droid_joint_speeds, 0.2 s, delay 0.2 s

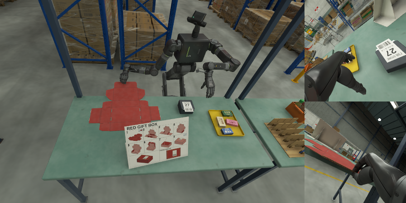R joints -2 22 107 71 86 -92 -84, 127 -695 34, 77 -16 -62, 59 -19 78, 0, tips 14 42 121, 17 55 123, 5 58 124, -12 58 121, -27 57 110. L joints 84 12 -81 96 47 -92 80, 501 -39 180, 0 0 -100, -100 0 0, 96, tips 15 12 123, 21 -106 124, 4 -106 125, -13 -107 122, -28 -104 102. Torso joints 312. Base. Camera 1339 -773 1014, -67 21 -71, 21 97 9

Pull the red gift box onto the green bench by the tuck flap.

[0.12, 0.07, 0.23, -0.53, 0.42, -0.20, -0.52, 1.00, 0.003, 0.010, -0.005, -0.001, -0.012, -0.005, -0.002, -0.011, 0.000, 0.000, 0.000, 0.000, 0.000, -0.010, 0.000, 0.00, 0.00, 0.00, 0.00, 0.00, 0.00, 0.00, 0.00, 0.000, 0.000, 0.000, 0.000, 0.000, 0.000, 0.000, 0.000, 0.000, 0.000, 0.000, 0.000, 0.000, 0.000, 0.000, 0.000, 0.000, 0.000, 0.00]
